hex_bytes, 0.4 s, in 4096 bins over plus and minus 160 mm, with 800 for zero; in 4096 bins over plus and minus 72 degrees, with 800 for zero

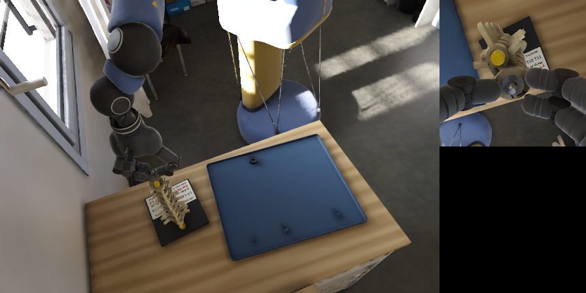R -242 628 380, -1 100 -4, -100 -1 4, 21, tips 0 -23 159, 15 21 160, -15 21 160. Base. Camera 935, -9 81 58, 99 11 0

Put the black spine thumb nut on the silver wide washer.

8058056E6800800800DC9800800800800800800800800800800800800
